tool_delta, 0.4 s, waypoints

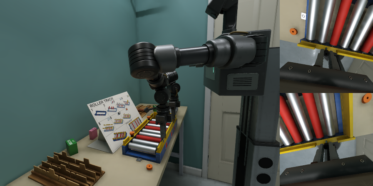R 219 353 937, 0 100 0, 40 0 92, 17. L 106 353 686, 0 100 0, 41 0 91, 17. Base. Camera 452, -1 18 98, 100 5 0

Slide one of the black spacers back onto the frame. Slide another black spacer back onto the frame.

R500500510500500474494 L500499510500500474494 B500500500
